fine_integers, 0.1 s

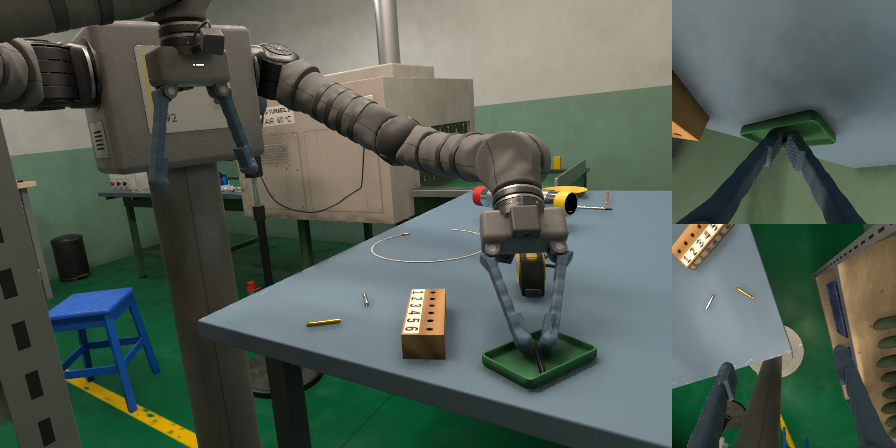R 399 -115 235, 0 0 -100, 11 -99 0, 124. L 767 82 24, 42 -54 -73, 79 61 0, 6. Camera 1023 -377 283, -78 59 -21, 62 78 -10
39945,-11497,23498,-31363,-1652,11,12400,76735,8222,2371,10728,21810,-4215,557

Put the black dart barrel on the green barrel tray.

39945,-11498,23495,-31364,-1650,12,12400,76783,8237,2354,10728,21811,-4216,2057
